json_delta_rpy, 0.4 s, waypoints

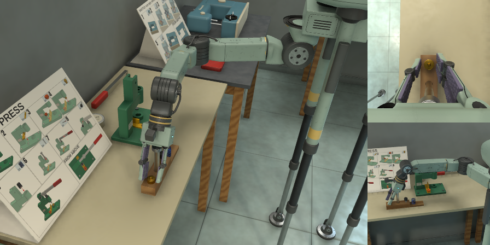R 574 578 56, 1 46 -89, 100 -1 0, 35. Base. Camera 299 1324 788, 20 -80 -57, -96 -27 4

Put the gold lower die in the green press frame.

{"arm": {"position": {"x": 0.0, "y": 0.1, "z": -0.1}, "rotation": {"roll": 0.0, "pitch": 0.2, "yaw": 0.0}, "grip": 0.00}, "base": {"forward": 0.1, "left": 0.2, "turn_left": 0.0}}
